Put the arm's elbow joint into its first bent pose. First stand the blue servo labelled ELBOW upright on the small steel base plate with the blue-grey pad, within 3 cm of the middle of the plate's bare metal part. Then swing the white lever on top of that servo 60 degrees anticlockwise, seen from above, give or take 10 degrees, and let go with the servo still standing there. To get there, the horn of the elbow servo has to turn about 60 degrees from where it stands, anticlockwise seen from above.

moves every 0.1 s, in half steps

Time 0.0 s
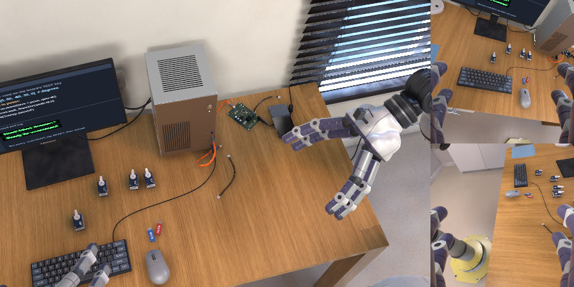C559 R573769390427557462465517592202t529383735i529616735m471616735r471384735e712807396 L416776321492565576590471534202t529617735i529383734m471383734r471617734e396796170

Rt500501500i500499500m500499500r500501500
R489504497500502500500t500512500i500488500m500488500r500512500 L492500492
R469512494501506498500 L478500479
R445524488501512498500t500510499i500490499m500490499r500510499 L461500463
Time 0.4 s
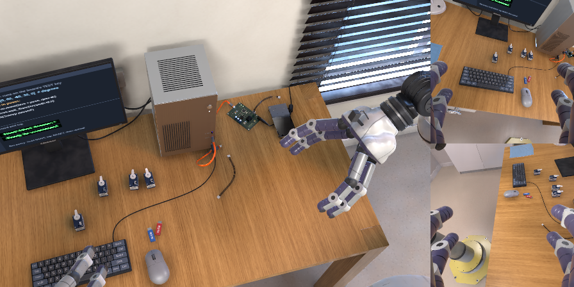C559 R571770390426557464467517593186t529394735i529606735m471606735r471394735e712806397 L414776319492565576590472534202t529617735i529383735m471383735r471617734e396796167

R423532484501518498500t500506499i500490499m500490499r500510499 L447500450
R412538482503522497500t500505500i500489500m500489500r500511500 L441500444
R406538482503522497500t500506500i500488500m500488500r500512500 L439500442
R410536481503522497500t500508500i500489500m500489500r500511500 L442500445
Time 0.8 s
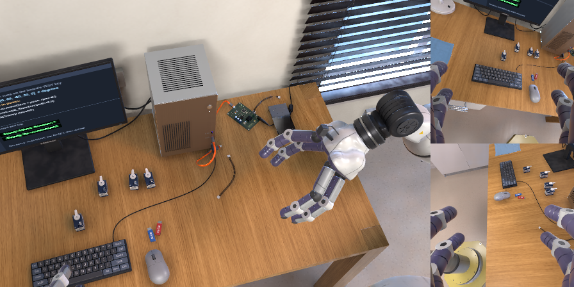C559 R551779386425562476482517597161t529403734i529591735m471591734r471409735e711796403 L401775307493565576590471533202t529617735i529383735m471383735r471617734e398793152

R419534483502520499500t500508500i500495500m500495500r500505500e459488532 L447500450
R425528485502518501500t500508500i500496500m500496500r500504500e423544529 L454500454
R419532483502518501500t500500501i500496500m500496500r500504500e401564531 L452500453
R410536481502520499500t500498500i500498500m500498500r500502500e387554533 L447500450
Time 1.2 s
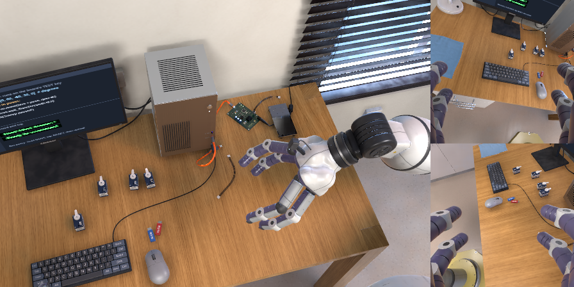C559 R534786383424563487496516599149t529409735i529584734m471584734r471416734e697799410 L391776297493565576590471533202t529617735i529383735m471383735r471617735e401790139

R407538480503520497500t500504500e380544533 L444500447
R403540479503522497500t500508500i500492501m500492501r500508501e365546529 L444498447
R401540479503522497500t500503500i500501500m500501500r500499500e356544521 L452500455
R399540478503522497500t500501500i500502500m500502500r500498500e357532516 L464500466
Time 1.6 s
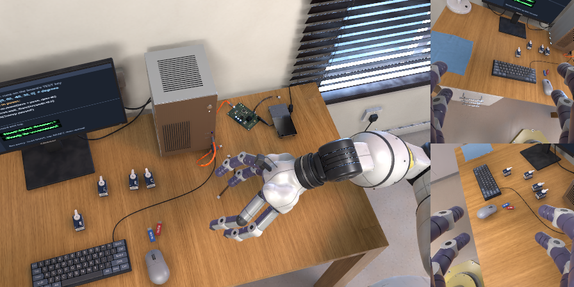C559 R515795380425566499511514598142t529415735i529582735m471582735r471418735e670808416 L381775287493565576590471533202t529617735i529383735m471383735r471617735e404786127

R399540478505522496500e358520512 L480500481
R399542480505522495500 L492500492e504502493
R399542480503522495500
R399542480503522497500
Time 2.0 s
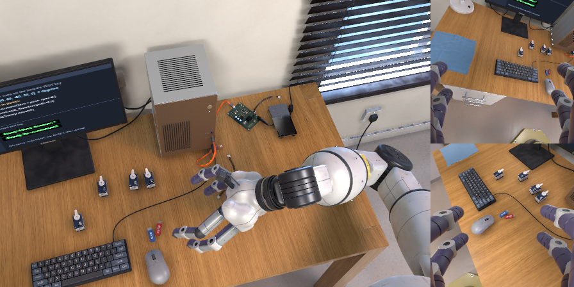C559 R494804376429569512527512596144t529415735i529585735m471585735r471416735e640813417 L379776285493565575590471534202t529617735i529383735m471383735r471617735e405786125

R401540479503522497500
R401540477503522497500
R397542478503522497500 L500500500
R399542478503522497500e385488475
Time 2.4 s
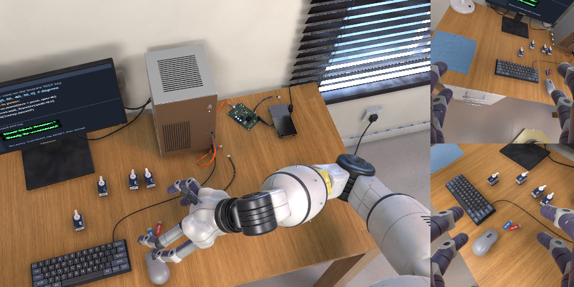C559 R476811373433571522540509591144t529415735i529585735m471585735r471416735e613817410 L379776285492565575590472534202t529617735i529383735m471383734r471617735e405785125

R401540477503522497500e395446495
R401540479503522497500e401414508
R401540479503520497500e402402506
R401542479501518496500e399398496
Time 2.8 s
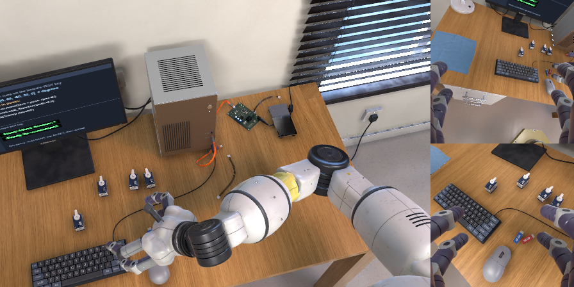C559 R456820369441572535556505583144t529415735i529585735m471585735r471416735e590802409 L379776285492565575590472534202t529617735i529383735m471383735r471617735e405786125

R397542480501518496500e395406481
R400540482501518496500e398418468
R406538482499516496500e405436457
R412534482499516498500e413440453
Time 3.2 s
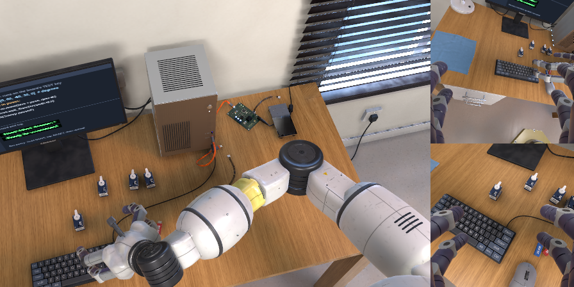C559 R433830366451574546569500572144t529415735i529585735m471585735r471416735e567785402 L379776285492565575590472534202t529617735i529383735m471383735r471617735e405785125

R430528486499512498500e430460455
R449518489500508500500e453480465
R472510495
R489504497
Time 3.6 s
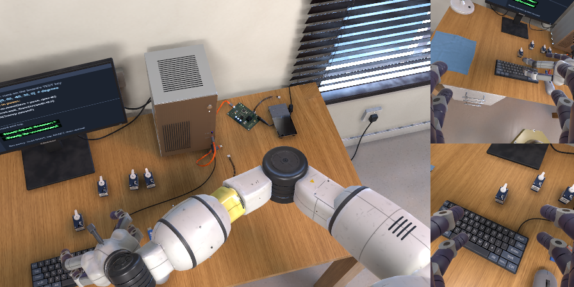C559 R424833364456574550574499567144t529415735i529585735m471585735r471416735e555779393 L379775285492565576590471534202t529617735i529383735m471383735r471617735e405785125

hold
hold
Rt500499500i500501500m500496500r500504500
Rm500485501r500515501
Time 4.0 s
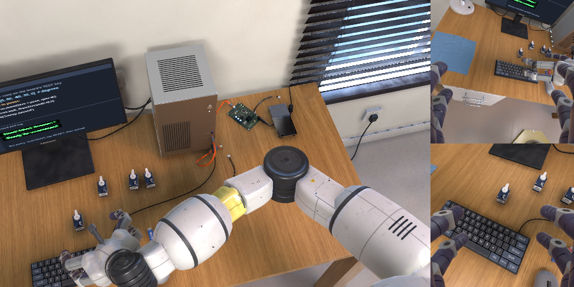C559 R424833364454574549573500568145t529415735i529585735m471582735r471418735e556780394 L379775285492565576590471534202t529617735i529383735m471383735r471617735e405786125

Rm500485501r500515501
Rm500485500r500515500
Rm500485500r500515500
Rm500486500r500514500
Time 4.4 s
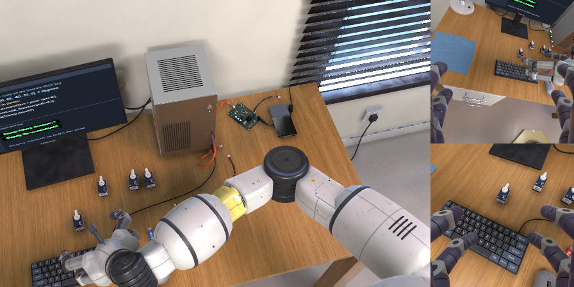C559 R424833364454574549573500568145t529414735i529585735m471562735r471439735e556780394 L379775285492565576590471534202t529617735i529383735m471383735r471617735e405786125

Rm500488500r500512500
Rm500488500r500512500
Rm500489500r500511500
Rm500489500r500511500
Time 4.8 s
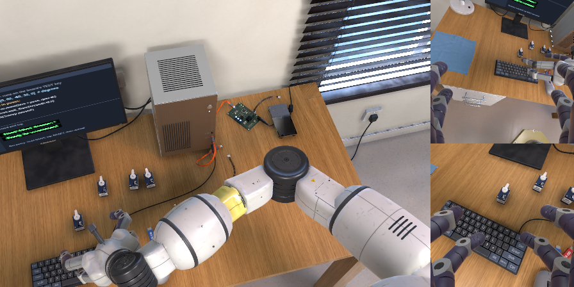C559 R424833364454574549573500568146t529414735i529585735m471549735r471451735e556780394 L379775285492565576590471534202t529617735i529383735m471383735r471617735e405786125

Rm500489500r500511500
Rm500489499r500511499
R499500502500502500500m500492499r500508499
R487502514498508499500
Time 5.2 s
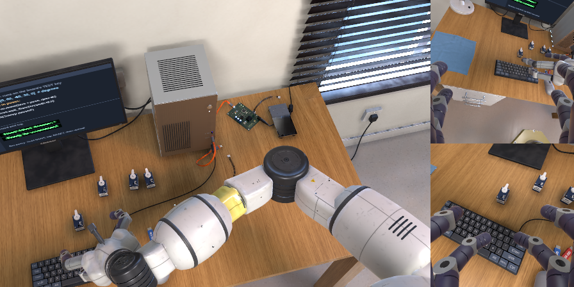C559 R424833364455574549574500568146t529414735i529585735m471535735r471465735e556780394 L379775285492565576590471534202t529617735i529383735m471383735r471617735e405786125

R474504528498514499500
R460508542497522497500m500499500e464482468
R450508551495528497500e452462459
R442506559495532497500e445458449
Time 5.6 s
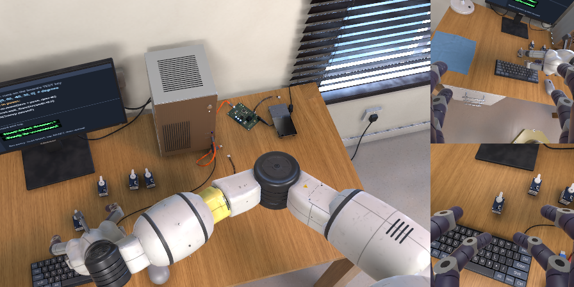C559 R416835374466577554584500554146t529414735i529585735m471534734r471466735e549776388 L379776285492565575590471534202t529617735i529383735m471383735r471617735e405785125

R440506562496532499500e444472441
R444508561496530499500e447488434
R450506553496526501500
R462504542499518502500
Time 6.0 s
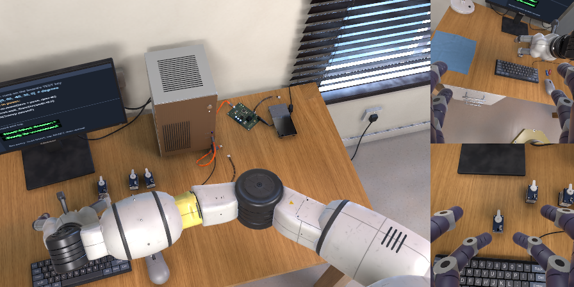C559 R405837386481581556594499534146t529414735i529585735m471534734r471466735e536771372 L379776285492565575590471534202t529617735i529383735m471383735r471617735e405786125

R472502526501512504500
R485500514
R495500504
hold
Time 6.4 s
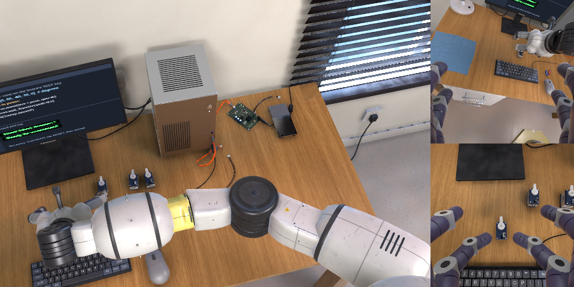C559 R403837388483580557595499530146t529414735i529585735m471534734r471466735e532770366 L379775285492565576590471534202t529617735i529383735m471383735r471617735e405786125

hold
hold
hold
R495516512
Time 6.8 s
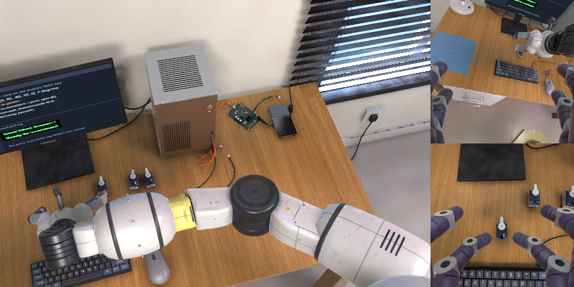C559 R403838388481580557595500531146t529414735i529585735m471534734r471466735e533770367 L379775285492565576590471534202t529617735i529383735m471383735r471617735e405786125

R491532521
R491544521
R494540514
R495534505
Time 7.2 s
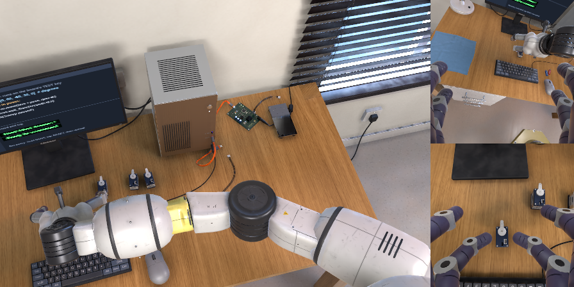C559 R401845392482580557595499530146t529414735i529585735m471534734r471466735e532773365 L379776285492565576590471534202t529617735i529383735m471383735r471617735e405786125

R499532502
R500530500
R500526500
R500514500
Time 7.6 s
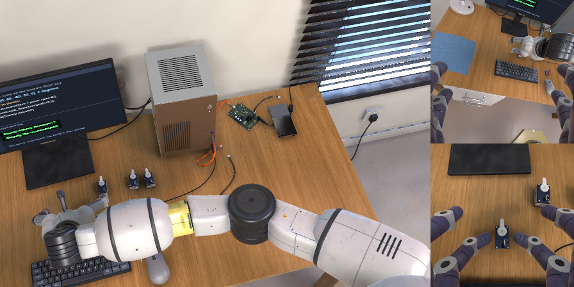C559 R401852392482580557595500531146t529414735i529585735m471534734r471466735e532776364 L379775285492565576590471534202t529617735i529383735m471383735r471617735e405786125

hold
hold
hold
Rm500493501r500507501
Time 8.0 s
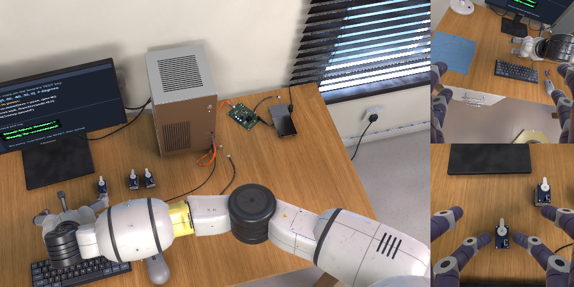C559 R401852392482580557595500531146t529414735i529585735m471534735r471466735e533777364 L379775285492565576590471534202t529617735i529383735m471383735r471617735e405786125

Rm500486496r500514496
Rm500486496r500514496
Rm500486495r500514495
Rm500486495r500514495
hold
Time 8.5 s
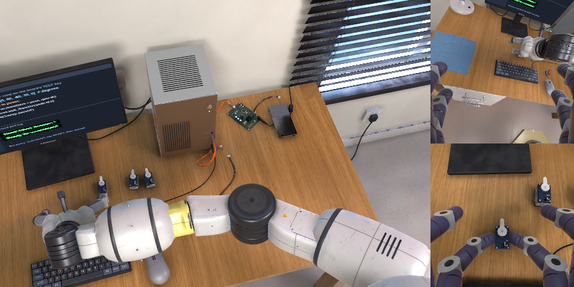C559 R401852392482580557595500531146t529414735i529585735m471524733r471475733e533777364 L379775285492565576590471534202t529617735i529383735m471383735r471617735e405786125

hold
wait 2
R501478496
R502454493
R508428490
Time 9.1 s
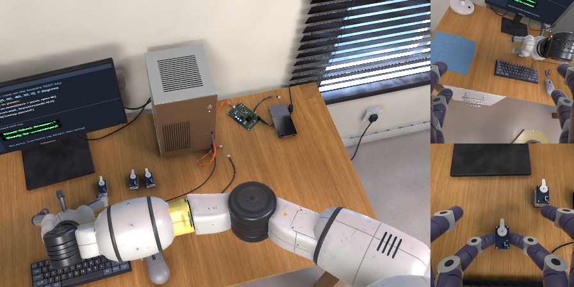C559 R401848392481580557595500531146t529414735i529585735m471524733r471475733e533775365 L379776285492565576590471534202t529617735i529383735m471383735r471617735e405786125

R518420489500502500500
R542428493499506498500e521478538
R570446499499512498500e533486553
R595470507499516498500e546478570
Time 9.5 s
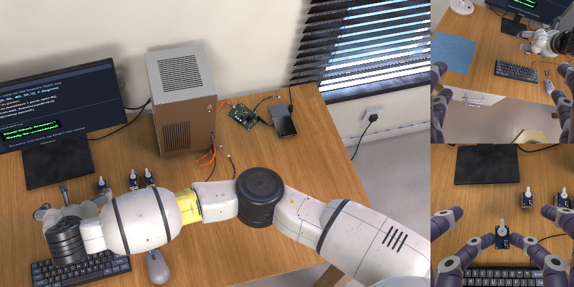C559 R407834390481579558596501530146t529414735i529585735m471524733r471475733e538770375 L379775285493565576590471533202t529617735i529383735m471383734r471617735e405786124

R609484512499518496500e549472572
R609494512496518495500e546470564
R608492510496518493500e544464556
R611492511498520492500e543448551
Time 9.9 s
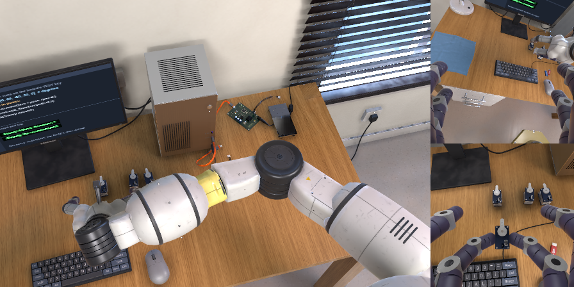C559 R431831392486579560598503519146t529414735i529585735m471524733r471475733e550764391 L379776285493564576590471533202t529617735i529383735m471383735r471617735e406786124

R611490511496520493500e539434545
R611492511495520491500e541418543 Le497502505
R613490513495520491500e541402536
R613492511495520491500e541394528
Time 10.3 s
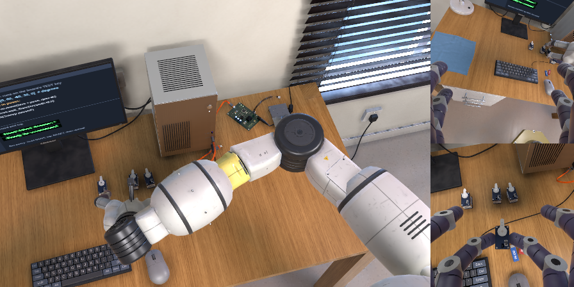C559 R454829394492578562600503508146t529414735i529585735m471524733r471475733e561749402 L379776285493565576590471533202t529617735i529383735m471383735r471617735e406786124

R609488512494520493500e542412526
R611488511494520493500e546428525
R613490513494520493500e550434524
R609492512496520493500e546432516
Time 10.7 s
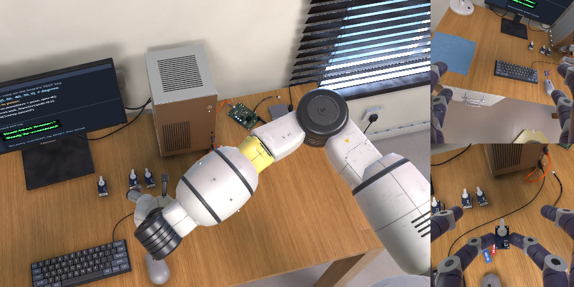C559 R477827396499579561600503498146t529414735i529585735m471524733r471475733e572732409 L379775285493564576590471533202t529617735i529383735m471383735r471617735e405786124

R609490512496522493500e548438516
R610490516496522493500e554460523
R610494522496520493500e558460522
R610496532496520495500e561452517
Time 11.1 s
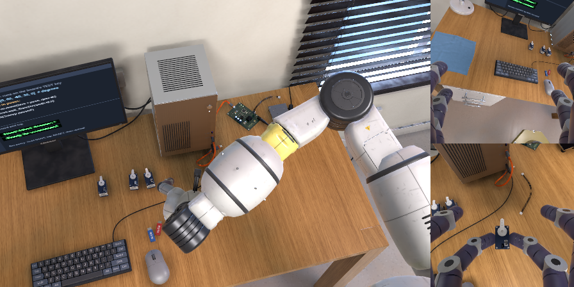C559 R499826399507580560599503486146t529414735i529585735m471524733r471475733e585722414 L379775285492564576590471533202t529617735i529383735m471383734r471617735e406786124

R608496539498522494500e565462519
R604498546498522494500e571486526
R598502556496522495500e576498529
R590504563498520494500
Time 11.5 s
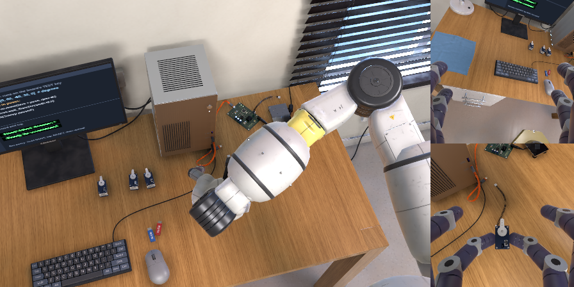C559 R521825408515580558596502473146t529414735i529585735m471524733r471475733e601717420 L379775285492564576590471533202t529617735i529383735m471383735r471617735e406786124

R585504568499520496500
R583508577499520496500
R577510585499520496500
R570510589501520498500e571510516
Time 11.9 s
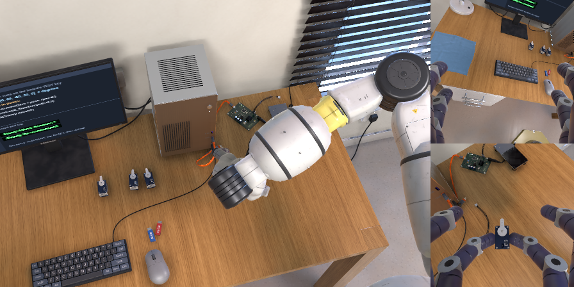C559 R538827423523581555592500461146t529414735i529585735m471524733r471475733e619719425 L379775285492564576590471533202t529617735i529383735m471383734r471617735e406786124

R562512591501518498500e563508512
R557512594501516498500e561510510
R555512595502516499500e556514509
R555512595502516499500e554516508
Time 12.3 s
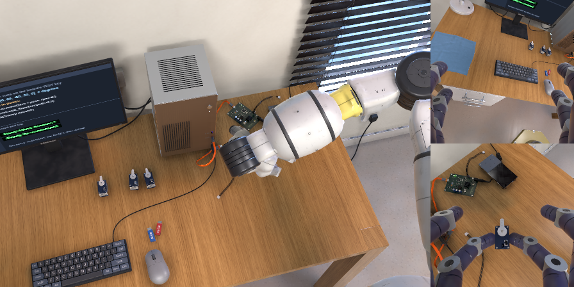C559 R549829440529581551587499451146t529414735i529585735m471524733r471475733e632721428 L379775285492564576590471533202t529617735i529383735m471383735r471617735e405786124

R553512595504514499500e554520508
R555514597504514499500e552532509
R555516597502514501500e552530507
R555514595502514501500e542518503
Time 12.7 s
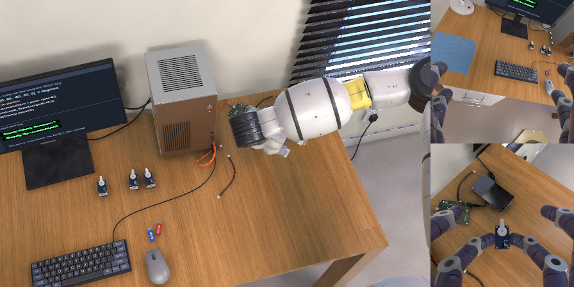C559 R562832462536581547580499441146t529414735i529585735m471524733r471475733e643727430 L379775285492565576590471534202t529617735i529383735m471383735r471617735e405786124

R555512597504514501500
R549510588504514501500
R545510581504512501500
R533508561504508501500
